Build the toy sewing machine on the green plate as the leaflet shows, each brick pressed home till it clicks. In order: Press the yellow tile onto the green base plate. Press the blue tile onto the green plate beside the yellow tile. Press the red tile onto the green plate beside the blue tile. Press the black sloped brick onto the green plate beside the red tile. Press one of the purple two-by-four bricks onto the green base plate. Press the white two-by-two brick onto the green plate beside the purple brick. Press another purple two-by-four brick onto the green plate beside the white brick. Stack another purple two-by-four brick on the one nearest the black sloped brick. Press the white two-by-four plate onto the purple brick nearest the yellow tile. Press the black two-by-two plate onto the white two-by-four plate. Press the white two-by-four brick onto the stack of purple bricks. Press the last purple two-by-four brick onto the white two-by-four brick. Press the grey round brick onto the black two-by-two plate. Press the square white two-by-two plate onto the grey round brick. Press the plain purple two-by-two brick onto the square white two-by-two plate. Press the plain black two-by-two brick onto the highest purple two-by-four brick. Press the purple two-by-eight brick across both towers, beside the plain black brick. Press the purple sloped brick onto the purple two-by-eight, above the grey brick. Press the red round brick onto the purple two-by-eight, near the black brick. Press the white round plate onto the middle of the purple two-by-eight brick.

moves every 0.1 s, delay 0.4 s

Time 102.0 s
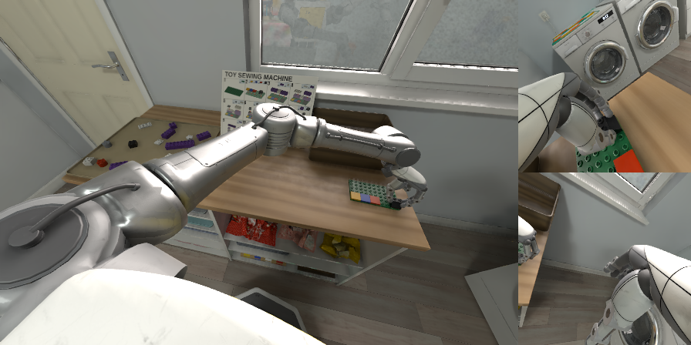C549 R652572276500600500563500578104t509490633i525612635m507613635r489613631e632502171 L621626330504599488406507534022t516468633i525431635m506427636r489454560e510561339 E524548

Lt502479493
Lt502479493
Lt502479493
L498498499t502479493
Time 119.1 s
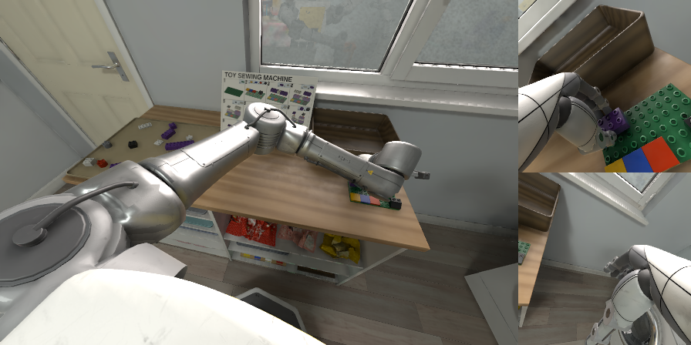C549 R652572276500600500563500578104t509490633i525612635m507613635r489613631e631502171 L598625351500600500477500403025t515469634i526428635m507428635r489453560e504563343 E524548

L498519499t504466486
L498521499t504466487e502508497
Lt504466487
Lt504466487
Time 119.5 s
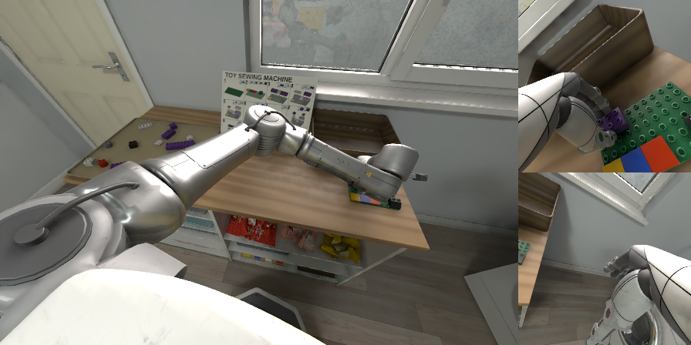C549 R652572276500600500563500578104t509490633i525612635m507613635r489613631e632502172 L599627352501600500477500403025t515470634i526428635m507428634r489453560e505565343 E524548

Lt504466487
L498520499t504466487
L498514499t504466487
L498504499t504466487
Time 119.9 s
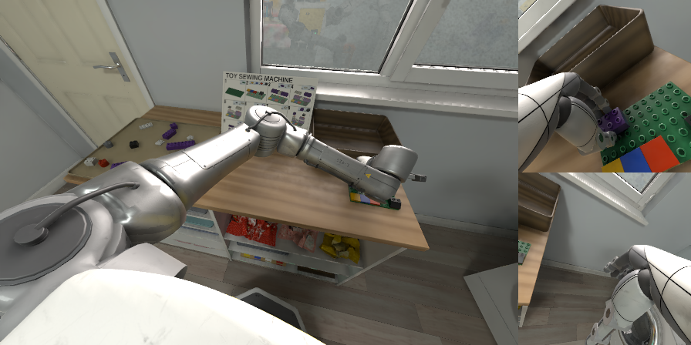C548 R653572277500600500563500578104t509490633i525612635m507613635r489613631e633503173 L599627353501600501477501403025t515470633i526429635m507428634r489453560e505565344 E524548

L498500499t502482495i499508498m499508498
L498500499t500500499i500501500m500501500
L498499498t500501500i500499500m500500499
L498499498
Lt500499500i500499500m500499500
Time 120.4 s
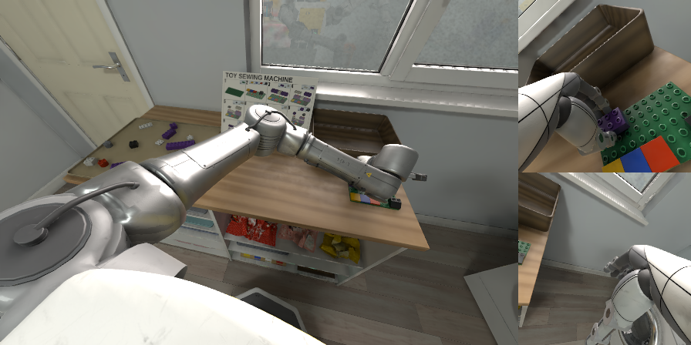C548 R653572277500600500563500578104t509490633i525612635m507613635r489613631e633502172 L599627352500600500477500403025t515470634i526429635m507428634r489453560e505564343 E524548

Lt500499500i500499500m500499500
Lt499504500i500495500m500495500
Lt499506500i500493500m500492501r500502505
Li500495500m500494501
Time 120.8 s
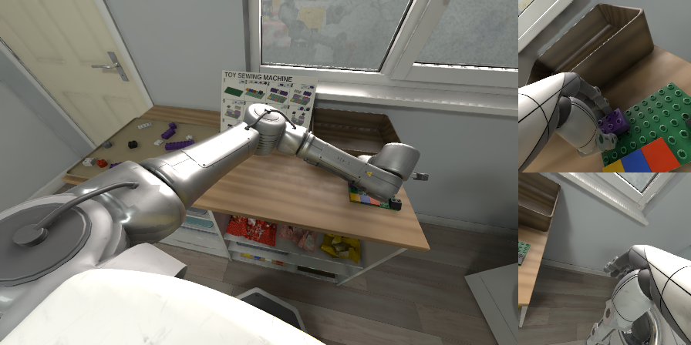C549 R652572276500600500563500578104t509490633i525612635m507613635r489613631e631502171 L598626351500600500477500403029t515473634i526428635m507427634r489453560e504564343 E524548

Lt500502500m500498501r500501506
Lr500501506e499511498
Lm499501500r500501505e498533493
L499499499r500501504e498551486
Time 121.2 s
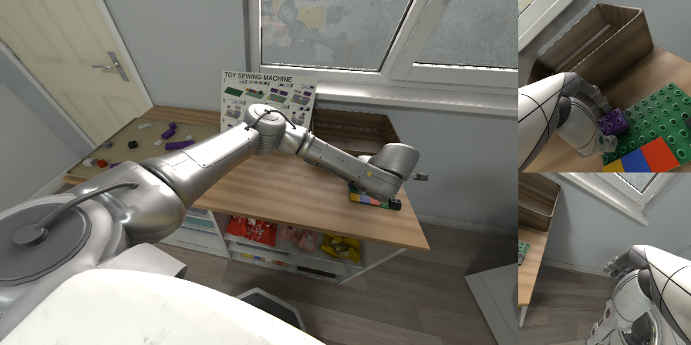C549 R652572276500600500563500578104t509490633i525612635m507613635r489613631e631502171 L598627351500600500477500403040t514477634i526422635m507421634r489454563e504564343 E524548

L499500500501500500500r500501502e500555480
Le503552475
Le506548470
Le509544466
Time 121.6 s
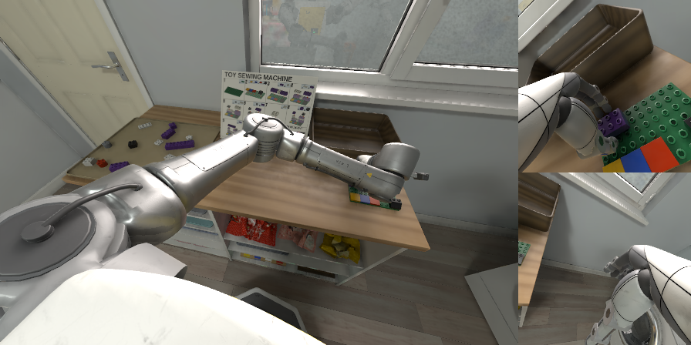C549 R652572276500600500563500578104t509490633i525612635m507613635r489613631e631502171 L598626351500600499477499403041t514478634i526421635m507420635r489456570e503569342 E524548

L498500499e511540463
L498500499e512532465
Le508518477
hold
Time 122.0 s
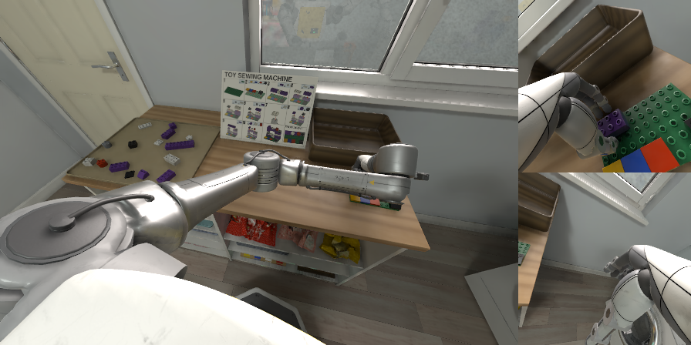C549 R652572276500600500563500578104t509490633i525612635m507613635r489613631e631502171 L598626352500600500477500403041t514478634i526421635m506421635r489457571e504591333 E524548

hold
hold
L499491499500500499500e500493506
L497483500e498487513
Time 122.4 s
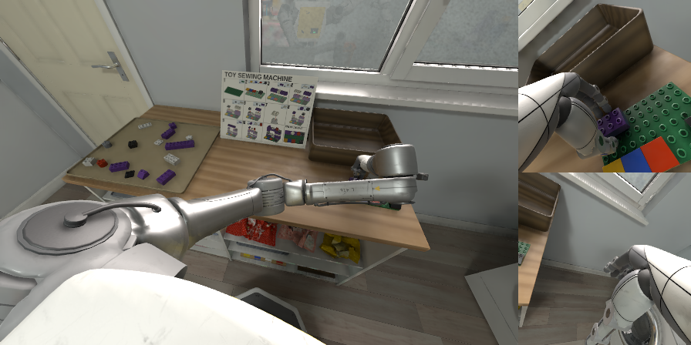C549 R652572276500600500563500578104t509490633i525612635m507613635r489613631e631502171 L598626352500600500477500403041t514478634i526421635m506421635r489457571e507603320 E524548

L485478504501499499500e487485524
L470478506e475486531
L456485510500499500500e461487537
L447493512499498500500e451486539
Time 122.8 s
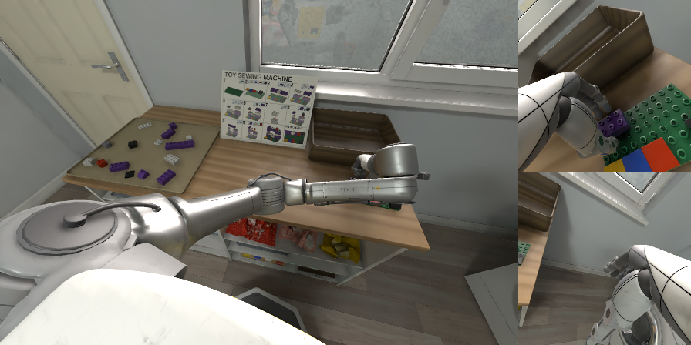C549 R652572276500600500563500578104t509490633i525612635m507613635r489613631e631502171 L598624351501600500477500403041t514478634i526421635m506421635r489457571e507603320 E524548

L443498512e447491533
L443499512499498501500e450499521
L443500511499498501500e452507512
L444499511499498501500e452508508
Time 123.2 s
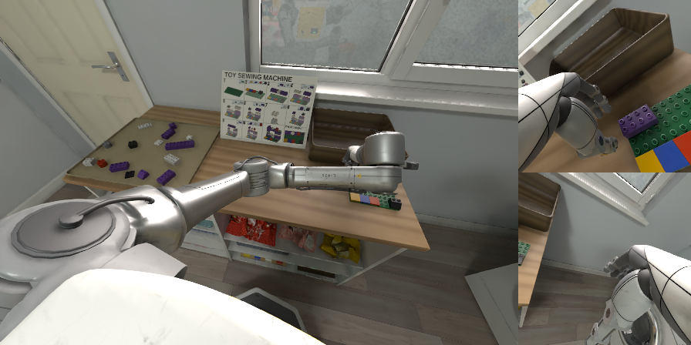C549 R652572276500600500563500578104t509490633i525612635m507613635r489613631e631502171 L585617355502600502478502402041t514478634i526421635m506421635r489457571e497598333 E524548

L443499512499498501500e451507506
L443499512e450505504
L443500512500498501500e449505501
L443499512500498501500e449502499
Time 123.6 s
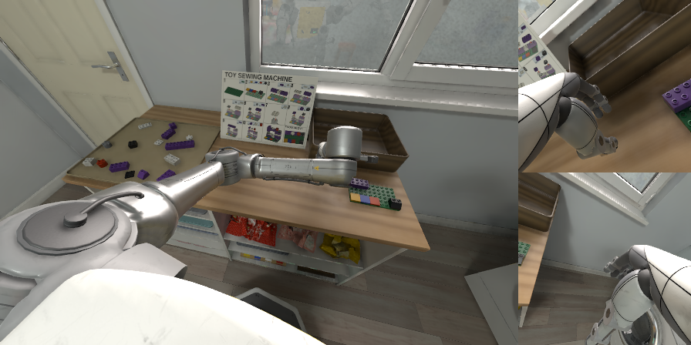C549 R652572276500600500563500578104t509490633i525612635m507613635r489613631e631502171 L562617360502600501481501402041t514478634i526421635m506421635r489457571e475597343 E524548

L443498512500498500500e447499497
L444498511499498500500
L444498511499498501500
L444498511500498501500
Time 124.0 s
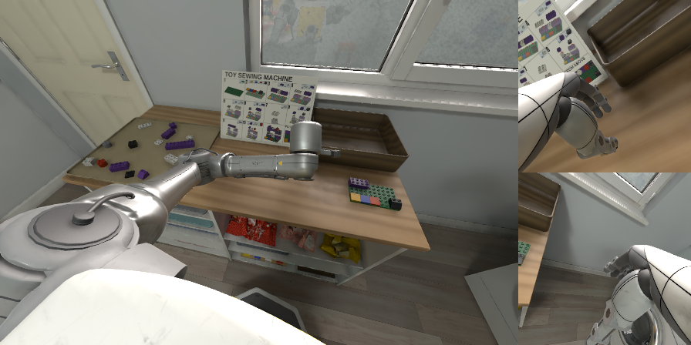C549 R652572276500600500563500578104t509490633i525612635m507613635r489613631e631502171 L539617365501600501483501401041t514478634i526421635m506421635r489457571e454600344 E524548

L444497510500498501500
L444497510500498501500e447487485
L444497510500498500500e446485481
L444496511500498500500e447482478
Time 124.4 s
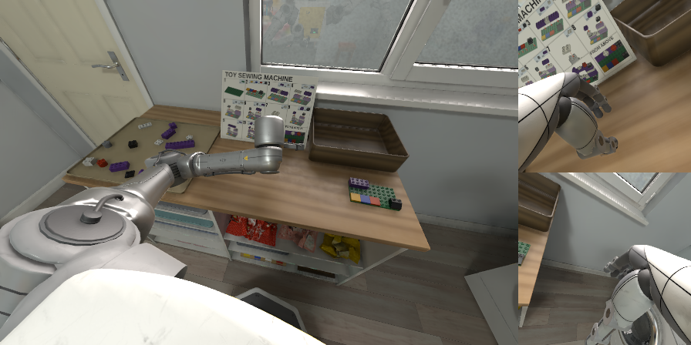C549 R653572276500600500563500578104t509490633i525612635m507613635r489613631e632502171 L516616370501600500486501401041t514478634i526421635m506421635r489457571e431599342 E524548

L444496510500498500500e448480475
L444496508500498500500
L444497507500498501500e456484469
L444497506500498501500e460484467
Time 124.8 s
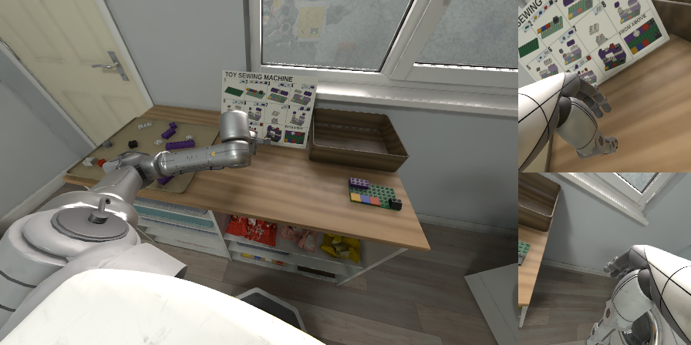C549 R653572276500600500563500578104t509490633i525612635m507613635r489613631e632502171 L493615374501600501489501401041t514478634i526421635m506421635r489457571e409595335 E524548

L444497505500498500500
L443497504500498500500
L443497504500498501500
L444497503500497501500
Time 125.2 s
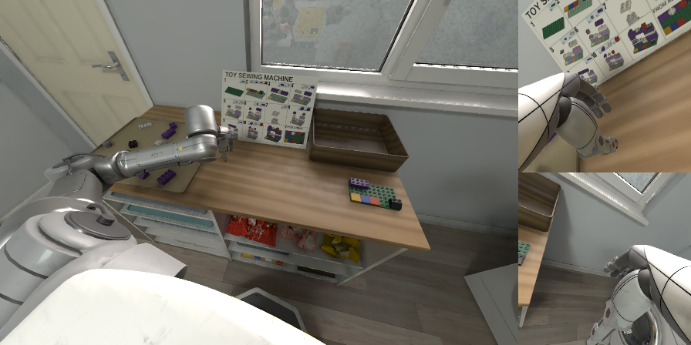C549 R653572276500600500563500578104t509490633i525612635m507613635r489613631e632502171 L469614378501600500491500400041t514478634i526421635m506421635r489457571e388587323 E524548

L444497502
L444497501501498500500
L444497500501498500500
L444498500500498501500
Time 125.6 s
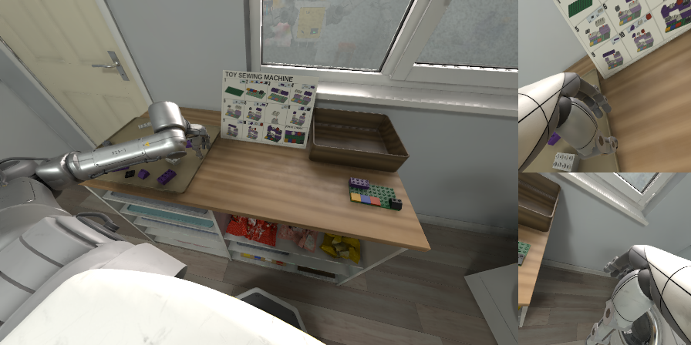C549 R653571276500600500563500578104t509490633i525612635m507613635r489613631e632502171 L446613380501600500494500400041t514478634i526421635m506421635r489457571e371576307 E524548

L443498500500498501500
L444498499500498501500
L444498498500497501500
L444498498
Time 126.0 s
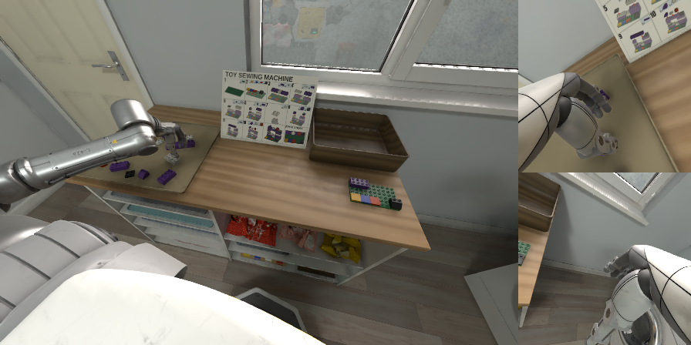C549 R653571276500600500563500578104t509490633i525612635m507613635r489613631e632502171 L422612381501600501496501400041t514478634i526421635m506421635r489457571e362569290 E524548

L444498499500498501500
L444497499500498501500
L444498498500498501500
L444498497500498501500
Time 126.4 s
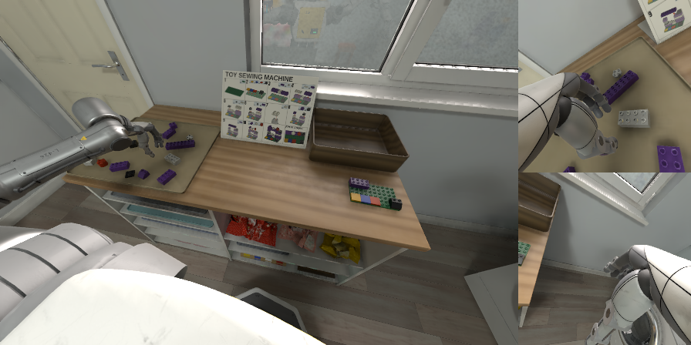C549 R653571276500600500563500578104t509490633i525612635m507613635r489613631e633502172 L399611381501600500499500400041t514478634i526421635m506421635r489457571e358570277 E524548

L444498497500498501500
L444497498500498501500
L445497498500498501500e499494497
L445497498500498501500e499492501
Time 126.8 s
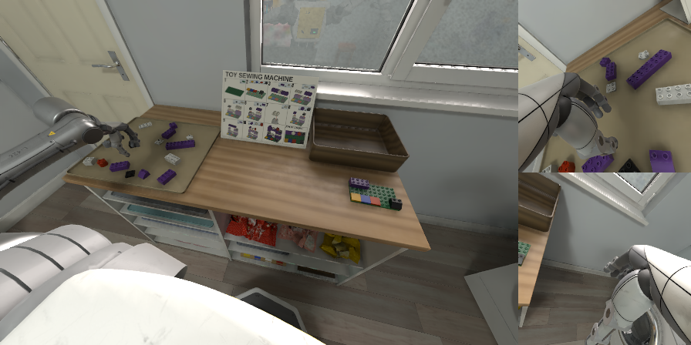C549 R653571276500600500563500578104t509490633i525612635m507613635r489613631e633502172 L375611381501600500502500400041t514478634i526421635m506421635r489457571e357570270 E524548

L445497497500498501500
L447497497500498500500
L452498498
L458499498
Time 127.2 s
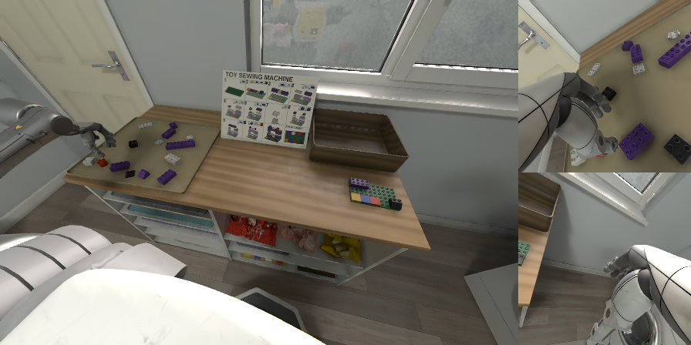C549 R653571276500600500563500578104t509490633i525612635m507613635r489613631e633502172 L351610380501600500504500400041t514478634i526421635m506421635r489457571e356569267 E524548

L466501498
L473503498
L483504499
L491504499
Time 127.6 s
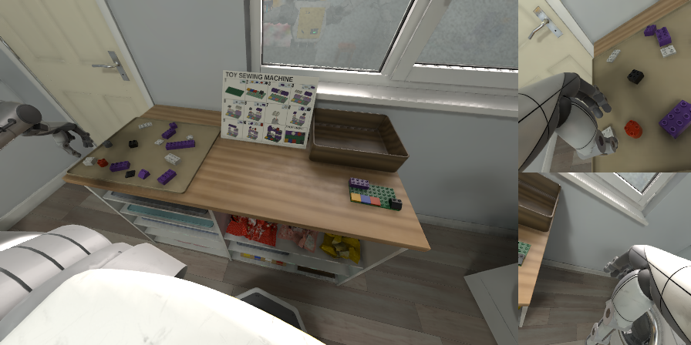C549 R653571276500600500563500578104t509490633i525612635m507613635r489613631e633502172 L330610379501600500506500400041t514478634i526421635m506421635r489457571e357567271 E524548

L496502499
hold
hold
hold
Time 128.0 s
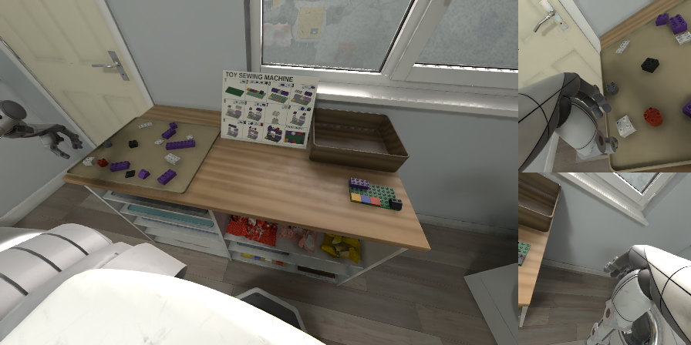C549 R653571276500600500563500578104t509490633i525612635m507613635r489613631e633502172 L320612379501600500506500400041t514478634i526421635m506421635r489457571e358566276 E524548

hold
hold
L502499498
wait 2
L501498499
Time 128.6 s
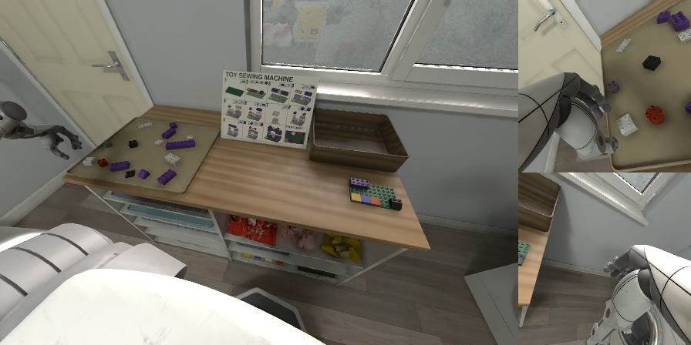C549 R653571276500600500563500578104t509490633i525612635m507613635r489613631e633502172 L319612379501600500506500400041t514478634i526421635m506421635r489457571e358567276 E524548

hold
L501499500
L505506503501500501500
L508514507
L509523508
L508527508t500499500m500501500e504511505
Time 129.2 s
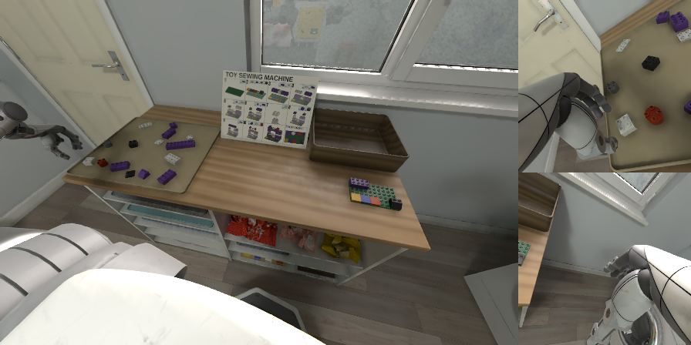C549 R653571276500600500563500578104t509490633i525612635m507613635r489613631e633502172 L320612379501600500506500400041t514478634i526421635m506421635r489457571e358567276 E524548

L505524504t501496500i499504500m500504500
L502517501
L501508499t501496500m500504500
Lt500497500i500503500m500504500
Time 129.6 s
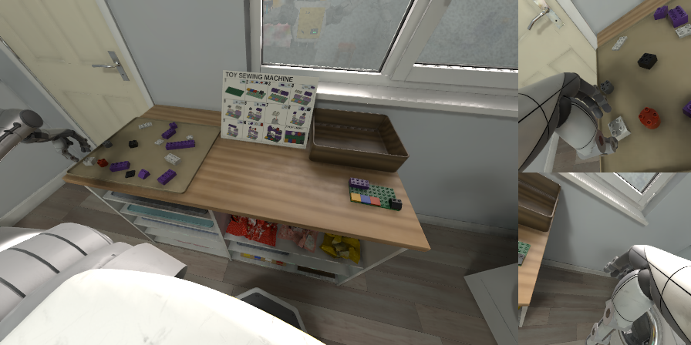C549 R653571276500600500563500578104t509490633i525612635m507613635r489613631e633502172 L322620382500600500506500400041t514478634i526421635m506421635r489457571e358570277 E524548

Lt500497500i500503500m500504500
L500499498t500497500i500503500m500504500
Lt500501500i500503500m501500500
Lt500499500i500499500
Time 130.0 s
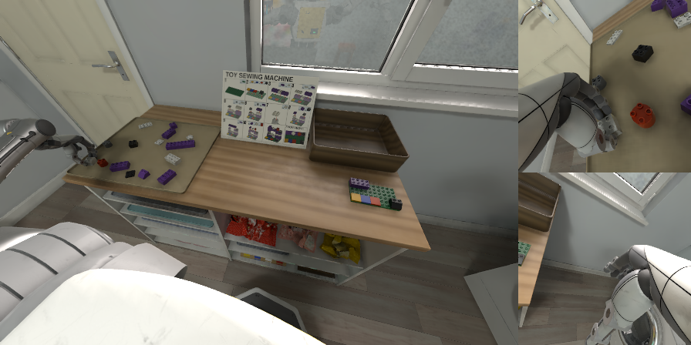C549 R653571276500600500563500578104t509490633i525612635m507613635r489613631e633502172 L323627383500600500506500400033t515474634i525425635m506425635r489457571e359573278 E524548

Lt501487497i499505499m500506498r500500499
Lt503473492i499511497m499513495r500500497
L500497499t504466487i498516495m499517493
L500489499t503468488i498516495r500500497
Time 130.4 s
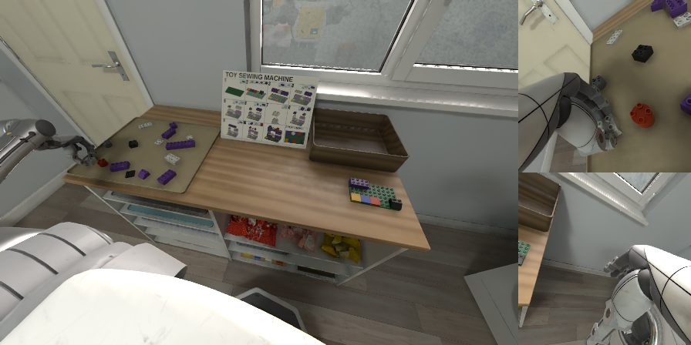C549 R653572276500600500563500578104t509490633i525612635m507613635r489613631e633502172 L323627383500600500506500400030t515474634i525427635m507427635r489457571e359573278 E524548

L503479499t503468488i498517495m499517493r500500497
L513469500t503468488r500500497
L526465500500501500500t503468488r500500497
L539469500500502500500t503468488r500499497
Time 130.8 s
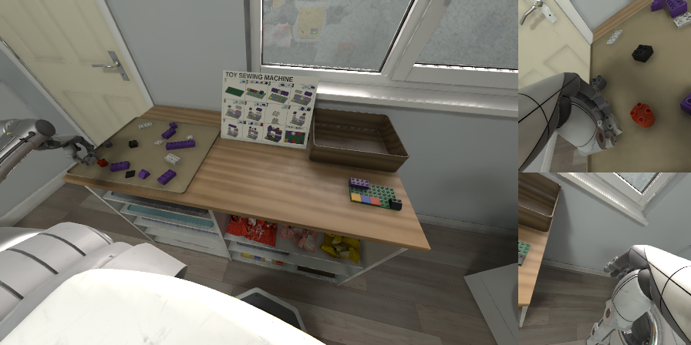C549 R653571276500600500563500578104t509490633i525612635m507613635r489613631e633502172 L323626383500600500506500400025t515470633i525428635m507428635r489457568e359573278 E524548

L549477500500502500500t503468488r500499497
L555484500500502499500t503468488r500499497
L557490499500502499500t503468488r500499498e498497492
L557494498500502499500t503468488
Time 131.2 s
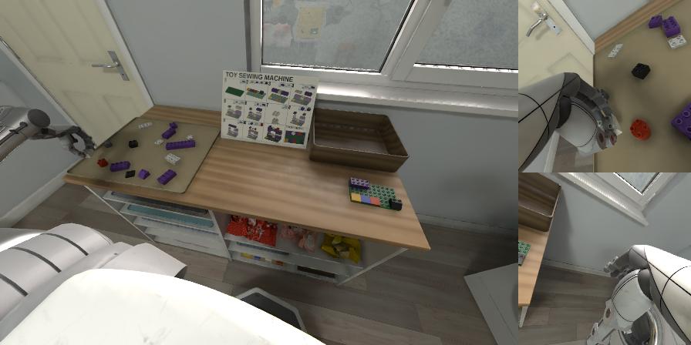C549 R653571276500600500563500578104t509490633i525612635m507613635r489613631e633502172 L330614383499600501505501400025t515470634i525428635m507429635r489457565e358569275 E524548

L557495498500502499500t503468488r500498499
L557496498500502499500t503468488
L557498499500502499500t503468488
L558499499500502499500t502468488
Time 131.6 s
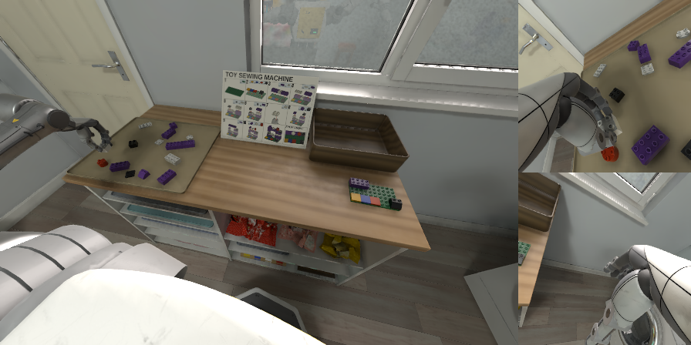C549 R653571276500600500563500578104t509490633i525612635m507613635r489613631e633502172 L353608383499600501503501400025t515470634i525428635m507429635r489455561e357567271 E524548

L558499498500502499500t502468488
L557499498500502499500t502468488e502494515
L557499498500502499500t502468488
L556500498499502499500t502468488
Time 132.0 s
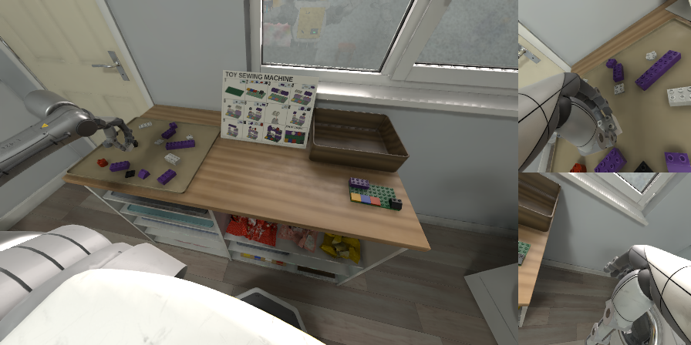C549 R653571276500600500563500578104t509490633i525612635m507613635r489613631e633502172 L377607383499600501500501400025t515470634i525428635m507429635r489453560e357567271 E524548

L556500498500502499500t502468488
L556499498500502500500t502468488
L556500498500502500500t502468488
L557500498500502499500t502468488
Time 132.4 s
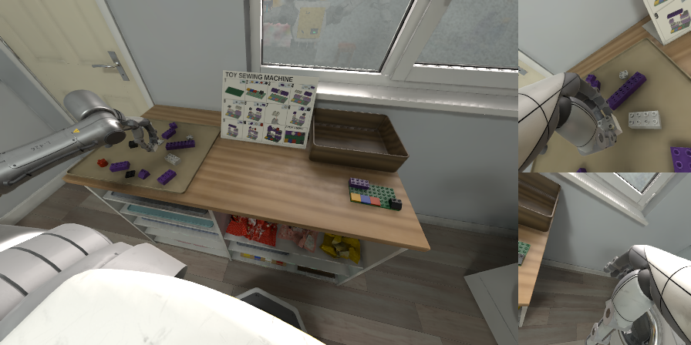C549 R653572276500600500563500578104t509490633i525612635m507613635r489613631e633502172 L401607383499600501498501400025t515470634i525428635m507429635r489453560e358565278 E524548

L557500497500502499500t502468488
L556500497500503499500t502468488
L556500497t502468488
L557501496500502499500t502468488
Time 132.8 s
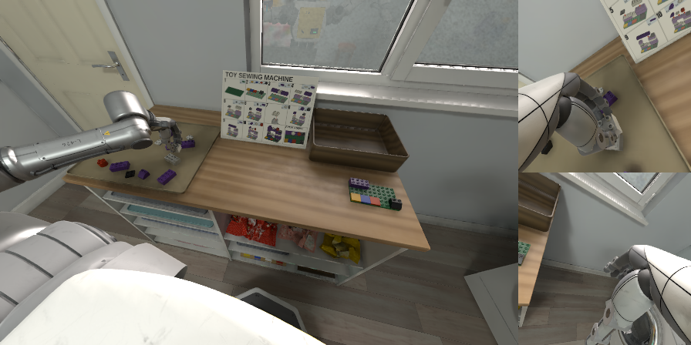C549 R653572276500600500563500578104t509490633i525612635m507613635r489613631e633502172 L425608382499600500495500400025t515470634i525428635m507429635r489453560e361561290 E524548

L557501496500502499500t502468488
L557501495500502499500t502468488
L557500494500502499500t502468488
L557500493500503499500t502468488
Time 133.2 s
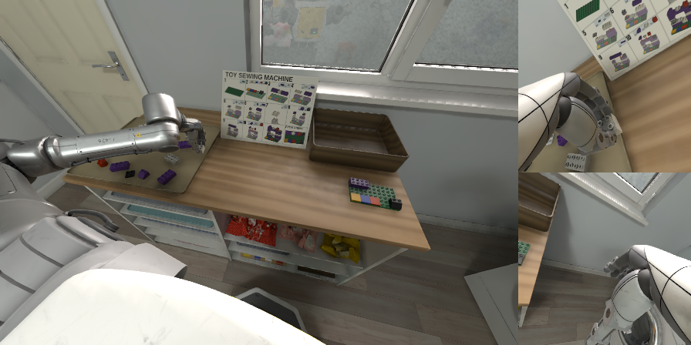C549 R653572276500600500563500578104t509490633i525612635m507613635r489613631e632502171 L449608381499600501493500400025t515470634i525428635m507429635r489453560e369562307 E524548

L556500493t501468488
L556501493500502499500t501468488
L556501492500502499500t501468488
L555501491500502500500t501468488
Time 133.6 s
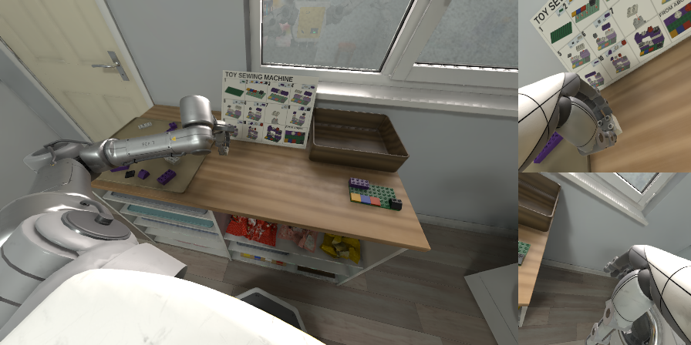C549 R653572276500600500563500578104t509490633i525612635m507613635r489613631e632502171 L473609379500600501490501401025t515470634i525428635m507429635r489453560e385577324 E524548

L555501491500502500500t501468488
L555501490500502499500t501468488e554505520
L555501489500502499500t501468488e549488522
L554500489500502499500t501468488e546477522
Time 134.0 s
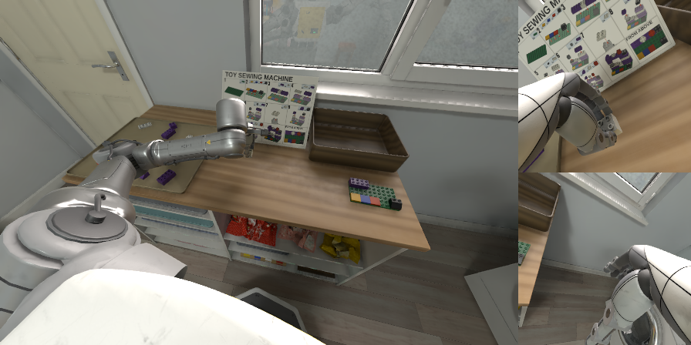C549 R653572276500600500563500578104t509490633i525612635m507613635r489613631e632502171 L497609376500600500487500401025t515470634i525428635m507429635r489453560e406587337 E524548

L554500489500502500500t501468488e549483517
L554501488500502500500t501468488e553495510
L554501487500502499500t501468488e554502504
L554501486500502499500t501468488e554502500
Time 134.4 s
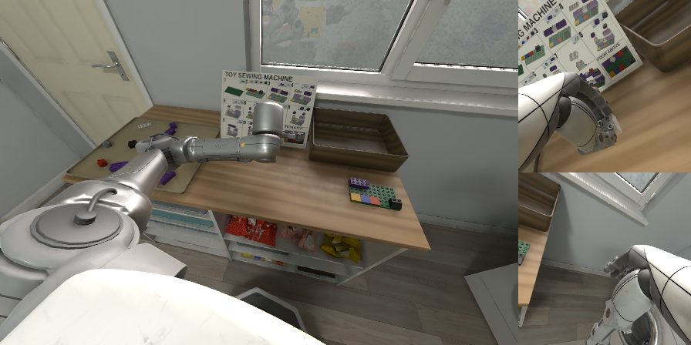C549 R653572276500600500563500578104t509490633i525612635m507613635r489613631e632502171 L520610372500600500485500401025t515470634i525428635m507429635r489453560e428588347 E524548

L553501485500502499500t501468488e553499498
L553501485500502499500t501468488
L553501485500502499500t501468488
L553500485t501468488
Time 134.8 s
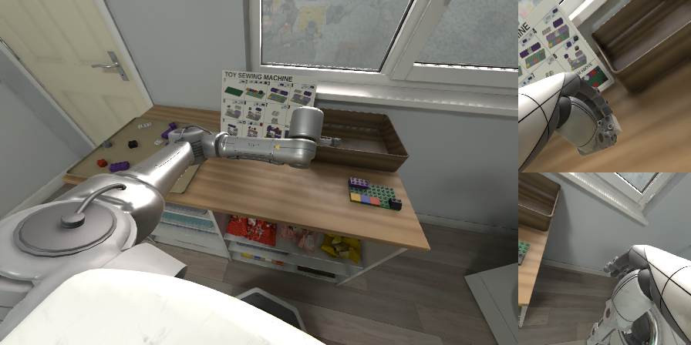C549 R652572276500600500563500578104t509490633i525612635m507613635r489613631e631502171 L543611367499600500482500402025t515470634i525428635m507429635r489453560e450584352 E524548

L553500485500502499500t501468488e550494487
L553501485t500468488e549491485
L553501485501502499500t500468488e548486484
L552502485501502499500t500468488e546476485
